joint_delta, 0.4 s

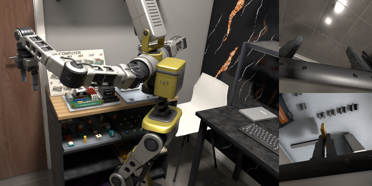R joints 71 97 -88 99 90 -74 -48, 310 -531 96, 0 0 -100, -77 64 0, 6. L joints 122 68 -102 81 -81 109 -98, 432 444 332, 0 0 -100, -92 38 0, 110. Torso joints 406. Base. Camera -399 1227 798, 34 -84 -41, -91 -40 7

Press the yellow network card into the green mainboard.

R500498501498500499500494 L501501501502500501501500 B500500562
